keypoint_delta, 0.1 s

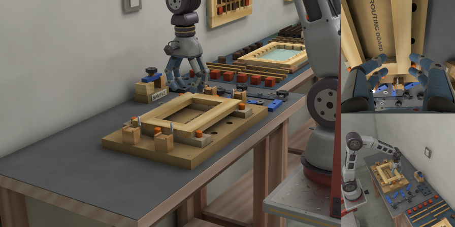R 29 456 1501, 1 100 -1, -80 1 60, 48, tips 19 -32 147, 18 32 147, -18 32 146, -18 -32 146. Base. Camera 531, -2 34 94, 100 5 0

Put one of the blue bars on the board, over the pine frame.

R539501538501501497496499506t500500500i500500499m500500499r500500500 B500500500
